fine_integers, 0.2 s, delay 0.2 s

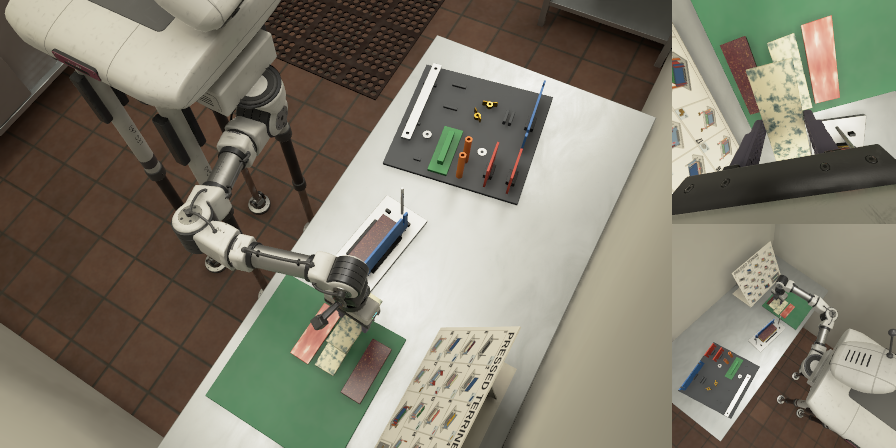R 686 -314 132, 2 -6 -100, -100 7 -2, 52. Base. Camera 964 -615 1416, -30 33 -89, 85 53 -9
68588,-31406,13236,21233,-22778,913,5152,0,0,0

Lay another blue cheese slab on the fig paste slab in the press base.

66129,-21927,15837,21002,-22975,710,4985,-10,-4,0
